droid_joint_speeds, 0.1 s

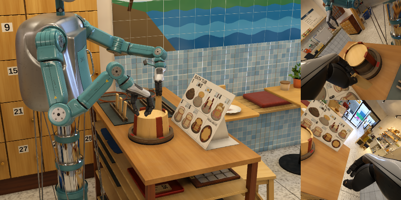R joints 8 25 -1 130 26 -95 11, 404 -264 263, 0 0 -100, 99 14 0, 19, tips 15 30 125, 21 64 126, 4 64 125. L joints 49 43 -54 78 92 -71 -67, 464 233 186, 0 3 -100, -6 100 3, 6, tips 15 -37 124, 21 -58 126, 4 -59 125. Torso joints 499. Base. Camera 507 -1808 864, -4 94 -33, 100 4 -1

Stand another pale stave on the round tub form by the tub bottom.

[0.00, 0.00, 0.00, 0.00, 0.00, 0.00, 0.00, 0.80, 0.000, 0.000, 0.000, 0.000, 0.000, 0.000, 0.000, 0.000, 0.000, 0.08, -0.39, -0.16, -0.12, -0.05, -0.27, -0.44, 1.00, 0.000, 0.000, 0.000, 0.000, 0.000, 0.000, 0.000, 0.000, 0.000, 0.000, 0.000, 0.000, 0.00]
